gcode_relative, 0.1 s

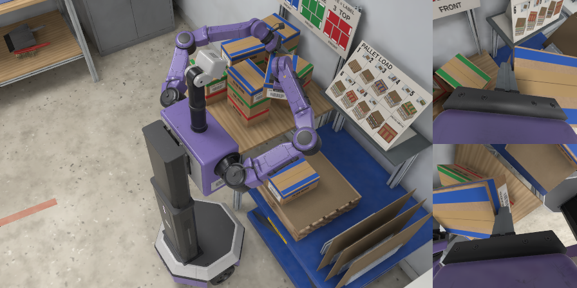R 490 24 413, 24 23 -94, -68 -65 -33, 0. L 670 176 412, 51 -61 -61, -75 -66 3, 0. Base. Camera -436 -881 1705, 32 50 -80, 83 -56 -2

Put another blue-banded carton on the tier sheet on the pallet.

T2 G91 G1 X0.0 Y0.0 Z0.0 A0.0 B0.0 C0.0 S0.5
M100 (base) 0.0 0.0 -0.7
